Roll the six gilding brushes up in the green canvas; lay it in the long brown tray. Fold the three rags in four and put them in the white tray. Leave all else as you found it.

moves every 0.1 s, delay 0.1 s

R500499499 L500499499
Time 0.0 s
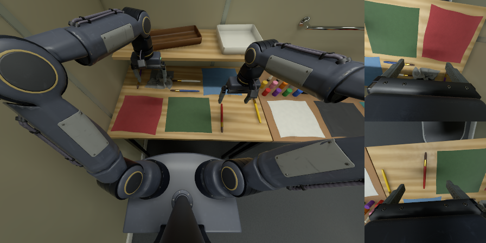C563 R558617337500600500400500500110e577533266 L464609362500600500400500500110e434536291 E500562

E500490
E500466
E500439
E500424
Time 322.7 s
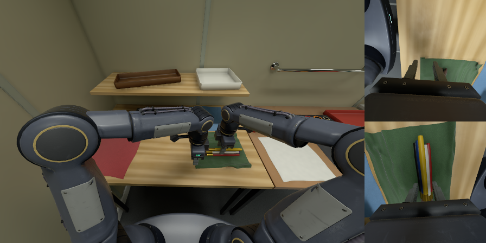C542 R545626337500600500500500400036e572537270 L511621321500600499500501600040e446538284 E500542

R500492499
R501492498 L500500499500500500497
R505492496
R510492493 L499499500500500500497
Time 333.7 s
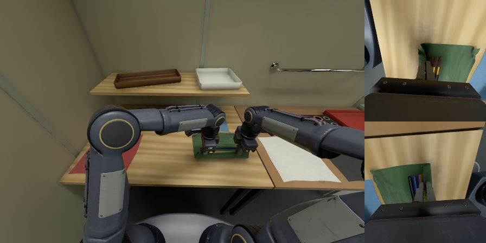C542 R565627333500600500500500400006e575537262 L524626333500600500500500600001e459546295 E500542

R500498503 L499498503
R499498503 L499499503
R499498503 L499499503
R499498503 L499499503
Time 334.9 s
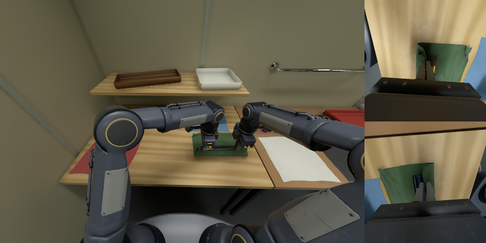C542 R565625338500600500500500400006e575537266 L524625338500600500500500600001e460547297 E500542

R499499500
L499499500
hold
hold
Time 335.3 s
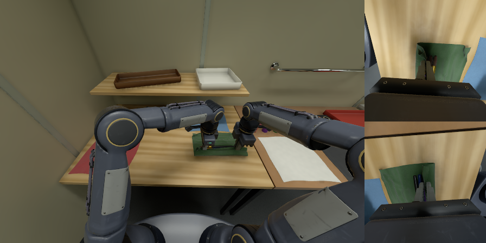C542 R565625338500600500500500400006e575537266 L524625338500600500500500600001e460547297 E500542

R499499500
hold
hold
L500499500
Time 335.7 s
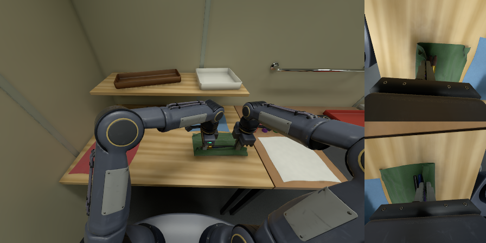C542 R565625339500600500500500400006e575538266 L524625338500600500500500600001e460547297 E500542

R500499501 L500499501
R500499502 L499499502
R499499503 L499499503
R499499503 L499499504
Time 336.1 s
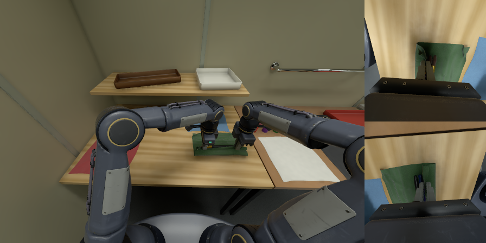C542 R565625340500600500500500400006e575538267 L524625339500600500500500600001e461548298 E500542

R499499504 L499499504
R499499504 L499499504
R499499504 L499499504
R499499503 L499499503
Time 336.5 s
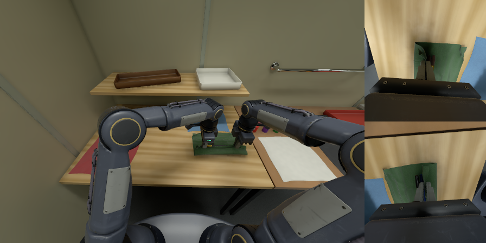C542 R565625342500600500500500400006e575538269 L524625341500600500500500600001e461548298 E500542

R499498503 L499499503
R500498503 L499499503
R500499502
R499500501 L499500501
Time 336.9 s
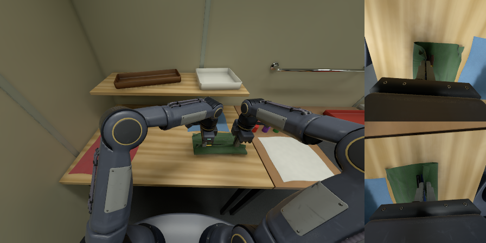C542 R565625343500600500500500400006e575538270 L524625343500600500500500600001e461549299 E500542

R499499500
R499499500
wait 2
R499500500 L500500500
R499501500 L500501501
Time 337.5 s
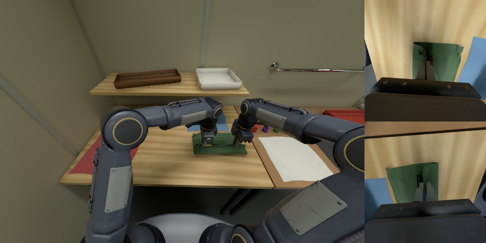C542 R565625343500600500500500400006e574538271 L524625343500600500500500600001e462549299 E500542

R500501501 L499502501
R500502501 L499501501
R499501501 L499501501
hold
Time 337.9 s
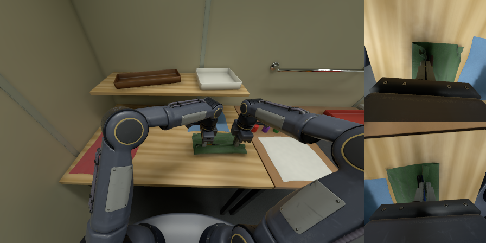C542 R565626344500600500500500400006e574539271 L524626343500600500500500600001e462550300 E500542

R499499500 L499500500
hold
hold
R499499499500500500514 L499499499500500500518
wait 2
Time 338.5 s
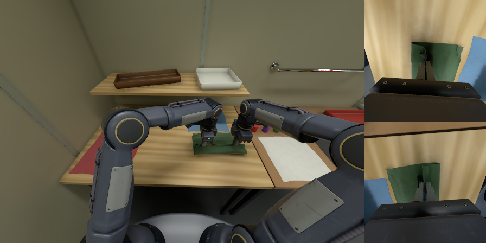C542 R565626344500600500500500400006e574539272 L524626344500600500500500600001e462550300 E500542

hold
hold
hold
hold
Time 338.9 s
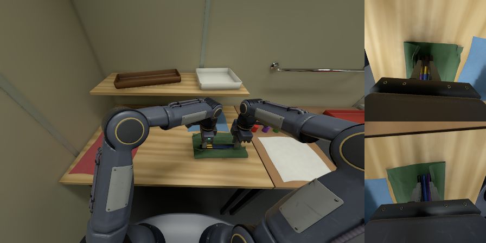C542 R565626344500600500500500400020e574539272 L524626344500600500500500600019e462550300 E500542

hold
hold
R500497499 L499497499
R499494499 L500494499
R499490499 L500490499
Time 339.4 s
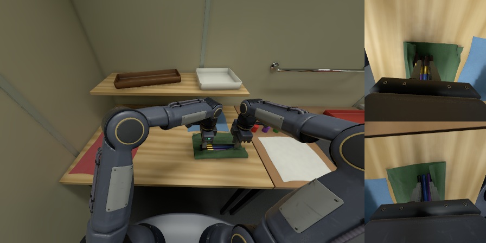C542 R565626344500600500500500400020e574539271 L524626344500600500500500600019e462550300 E500542

R498488499 L500488499
R498488499 L500488499
R498490499 L501490499
R498494499
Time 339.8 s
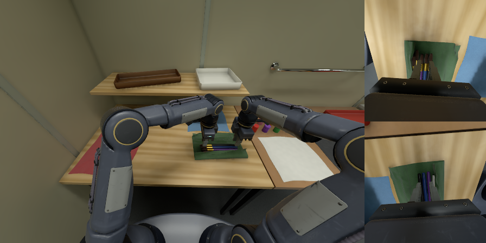C542 R565621344500600500500500400020e574538270 L525621344500600500500500600019e462549299 E500542

L500498499
hold
hold
hold
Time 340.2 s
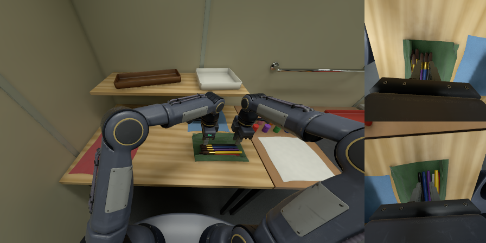C542 R565621344500600500500500400020e574538270 L525620344500600500500500600019e462549299 E500542

R496497497500500500540 L502497496500500500540
R493495494500500500540 L506495494500500500540
R491495492500500500540 L507495492500500500540
R492497492500500500540 L506497493500500500540
R493498494500500500540 L505499494500500500540
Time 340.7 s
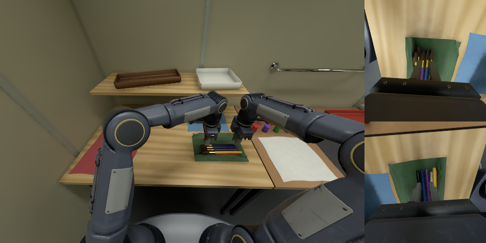C542 R562619342500600500500500400034e574538268 L528619342500600500500500600027e464549298 E500542

R495498496500500500540 L503499496500500500540
R497499498500500500536 L501499497500500500540
L500499499500500499532
R499499499
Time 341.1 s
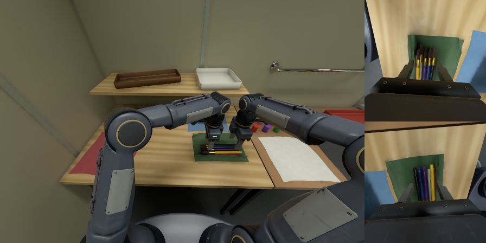C542 R560619341500600500500500400068e574537267 L529619340500600500500500600070e464549298 E500542

L499499499
hold
hold
hold
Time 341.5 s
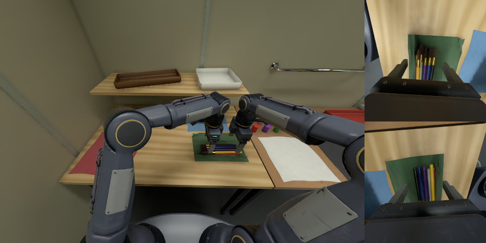C542 R560619341500600500500500400091e574537267 L529619340500600499500501600092e464549298 E500542

R500503499500500500495 L499503500500500500495
R500508499 L498508500
R501513499 L497513499
R501516499499500500496 L497516499
R501517499 L497517500499500500496
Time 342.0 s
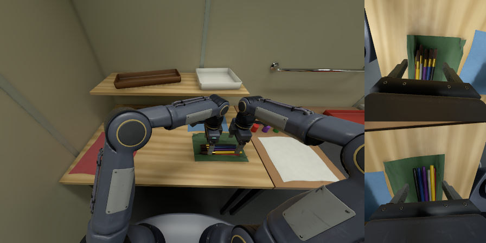C542 R561623341500600499500499400082e574538269 L528623340500600499500501600087e464549299 E500542

R501516499 L498516500
R500514499 L498514499499500500500
R500511499499500500500 L499512498
R499510499 L499511499
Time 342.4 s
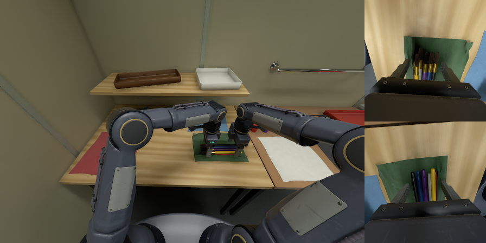C542 R561630341500600498500498400083e574539272 L528630340500600498500502600082e464551300 E500542

R499509499 L499509499
R499508499 L499507500
R500506499 L499506500
R500504499 L499504499
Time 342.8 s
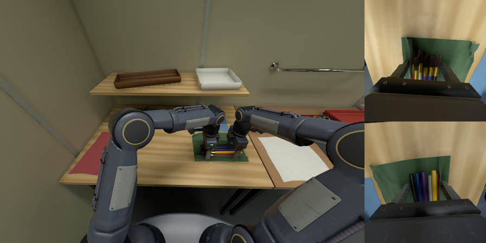C542 R561634341500600497500497400083e574539274 L528634341500600498500502600082e465552301 E500542

R499502500 L499502499
hold
R499501499 L499501499
hold
hold
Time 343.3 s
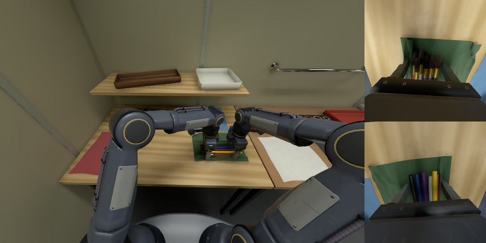C542 R561635341500600498500498400082e574539274 L528635341500600498500502600082e465552302 E500542

R499501499500500500527 L500501499499500500527
R499501497 L500501497
R500501495 L499501495
R500501492 L499501492
R499501491 L499501491
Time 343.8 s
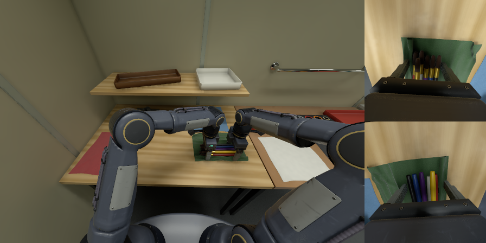C542 R562635340500600499500499400109e574539272 L528635340500600498500502600087e465551301 E500542

R499501492 L499501493
L499501495
hold
R500501497
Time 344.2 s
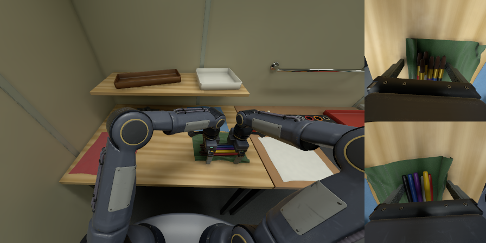C542 R561635338500600499500499400110e575538271 L528635338500600498500502600110e464550300 E500542

hold
hold
hold
R499497498 L500498498
R499494498 L500494498
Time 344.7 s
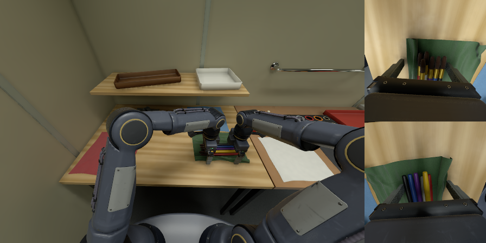C542 R562635338500600499500499400110e575538270 L528635337500600498500502600110e464551300 E500542

R499490499 L500490498
R499489499 L499489499500500500500
R499491499 L499491499
R499494499 L499494499
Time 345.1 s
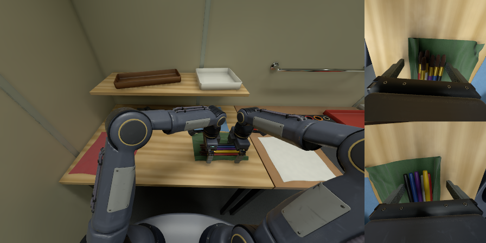C542 R561631337500600498500498400109e575538269 L528631337500600498500502600109e464550299 E500542

hold
R500498500
hold
R499499499
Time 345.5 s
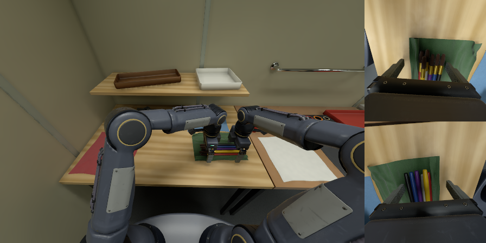C542 R562630337500600498500498400109e575538269 L528630337500600498500502600109e464550299 E500542

L499498499
R499497499 L499496499
R499494499 L498494499
R499490499501500499500 L497491499501500500500
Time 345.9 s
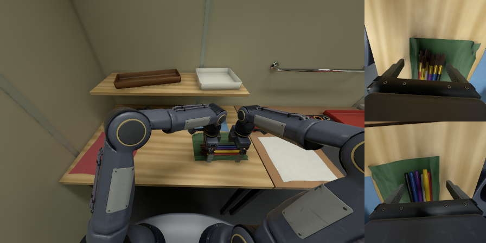C542 R561630337500600498500498400109e575538268 L528629337500600498500502600109e464549299 E500542

R499489498 L495490498502500500500
R499491496501500500500 L494492497
R499494496 L493494497
hold
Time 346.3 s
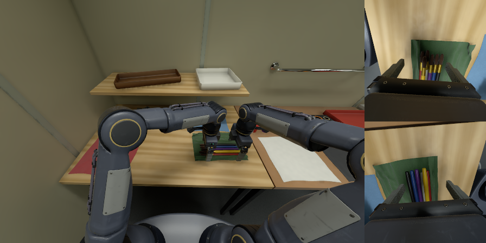C542 R561626336500600500500500400109e575537265 L526626336500600500500500600109e461547297 E500542

hold
L499500499
hold
R499499498501500500495 L498499499501500500495
R499499493 L494499495
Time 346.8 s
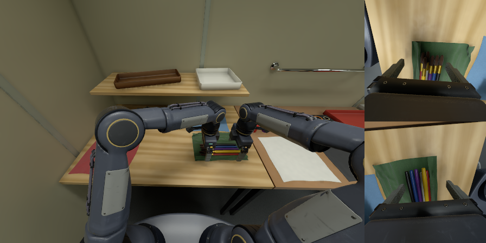C542 R561626336500600499500499400109e575537265 L525626336500600499500501600109e461547297 E500542

R498498487 L489499491
R498498482 L486498488
R498499480500500500495 L486498487500500500495
R498499481 L487499486
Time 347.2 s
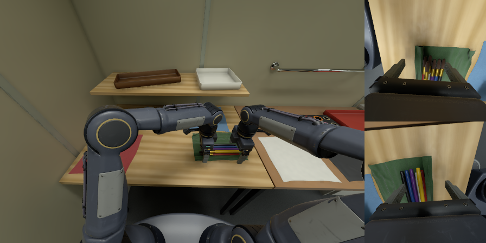C542 R561625330500600500500500400099e575536258 L521625333500600500500500600099e456544293 E500542

R498499482500500500495 L488499486500500500495
R498500483 L490500486
R499502485500500500495 L493501487499500500495
R500504487 L495504487
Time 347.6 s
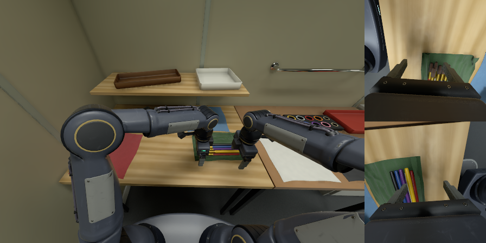C542 R560625324500600501500501400094e575536253 L517625328500600500500500600094e452542290 E500542

R500507489499500500495 L496507488500500500495
R499507493 L498508491
R499507496500500500495 L499507495500500500495
R500507498 L499507498
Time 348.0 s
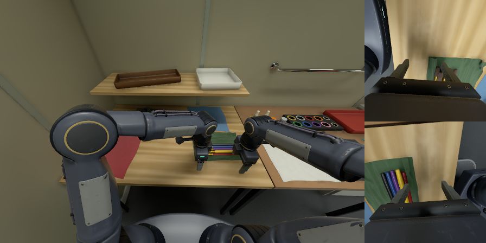C542 R560628320500600500500500400080e576536251 L515628323500600500500500600079e451541289 E500542

R500507499 L499507499
R499506499 L499507499
R499505499 L499506499
R500505499 L499506499
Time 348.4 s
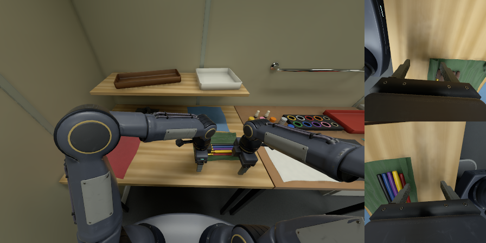C542 R560632319500600500500500400079e576536252 L515632323500600500500500600079e452541290 E500542

R500506499 L500505499
R499505499 L500504499
R499503499 L499503500
R500502499 L499502500
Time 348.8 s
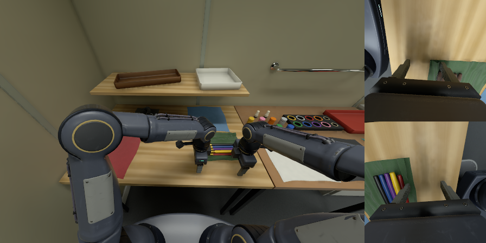C542 R560634320500600500500500400079e576536253 L515634323500600500500500600079e452542290 E500542

L499502499
hold
hold
hold
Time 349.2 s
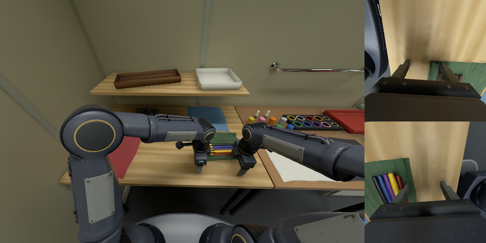C542 R561635319500600500500500400079e576536254 L515635323500600500500500600079e453542291 E500542

R499497499
R499495499
R499492499
R499490499
R501488499
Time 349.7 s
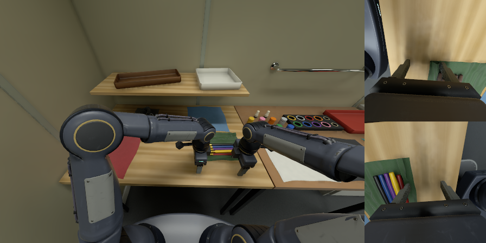C542 R561633319500600500500500400079e576536253 L515635323500600500500500600079e453542291 E500542

R504488499
R509489500
R515489501
R518492502
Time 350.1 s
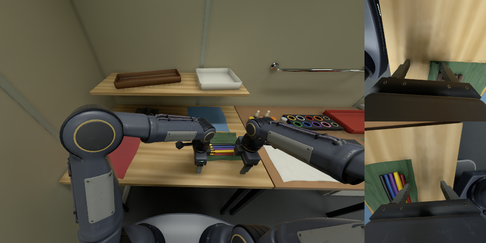C542 R563628319500600500500500400079e576536249 L515635323500600500500500600079e453542291 E500542

R518494504
R517497506
R517500507
R514502507
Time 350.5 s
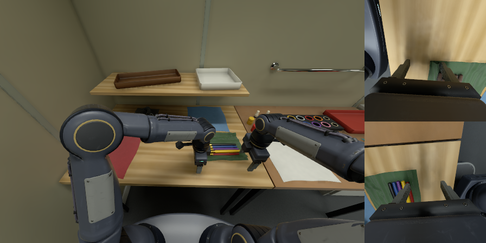C542 R571626322499600500500500400079e576536250 L515635323500600500500500600079e453542291 E500542

R511502506
R506503504
R501504501
R499506500
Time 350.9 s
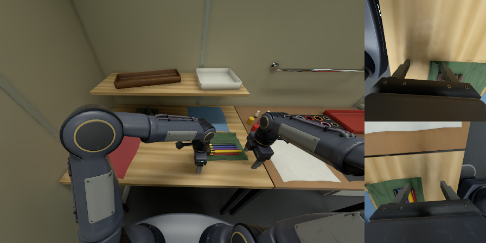C542 R576627324499600500500500400079e576536253 L515635323500600500500500600079e453542290 E500542

R499508499
R499510499
R499510499
R499509499
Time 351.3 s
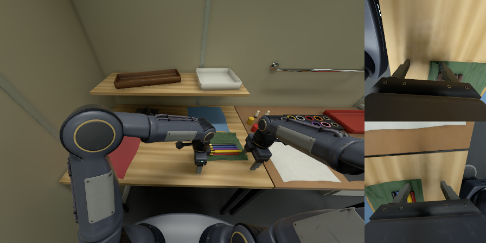C542 R575631324500600500500500400079e576536255 L515635323500600500500500600079e453542290 E500542

R499507499
R500505499
R500503499
hold
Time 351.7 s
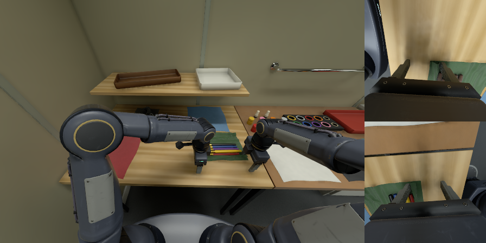C542 R575634324500600500500500400079e576536256 L515635323500600500500500600079e453542290 E500542

hold
hold
R499499498 L500499498
R499499497 L500499497
R499499494 L499499494
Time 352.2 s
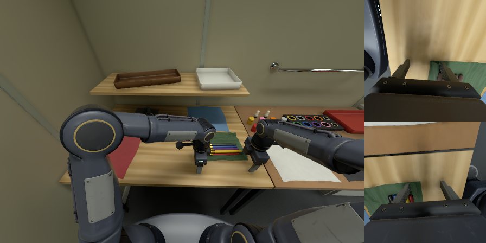C542 R575635324500600500500500400079e576536256 L515635322500600500500500600079e453542290 E500542

R500499492 L499499493
R500499491 L500499492
R500499491 L500500492
R499499491 L499500491
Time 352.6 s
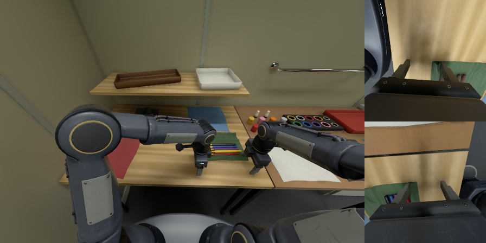C542 R576635321500600500500500400079e576536253 L515635320500600500500500600079e452541289 E500542

R499500491 L499499491
R499499491 L499499492
R500499491 L499499492
R499499492 L499499492
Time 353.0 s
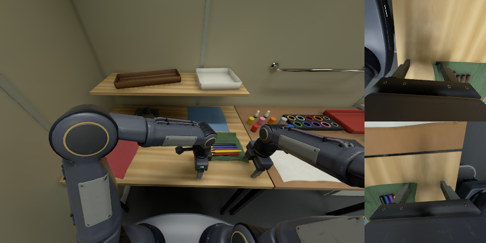C542 R576635317500600500500500400079e576536249 L515634316500600500500500600079e452540287 E500542

R499499492 L500499493
R499499493 L500500494
R500500494 L499500495
L499499496
